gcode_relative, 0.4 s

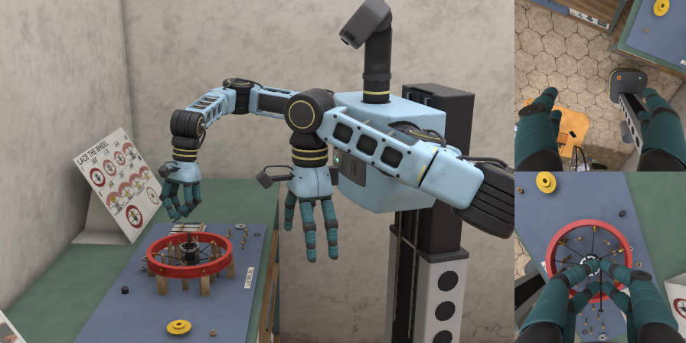R 515 -110 188, 16 8 -98, 75 -66 7, 0, tips 19 -7 131, 19 6 131, -19 9 131, -19 -7 131. L 331 341 294, 0 0 -100, 0 -100 0, 112, tips 19 66 131, 19 -66 131, -19 -66 131, -19 66 131. Base. Camera 616 1159 683, -22 -93 -30, -97 24 -2

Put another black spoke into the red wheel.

T1 G91 G1 X2.8 Y44.8 Z-48.3 A1.7 B1.7 C14.4 S0.0
T2 G91 G1 X0.2 Y0.9 Z-0.3
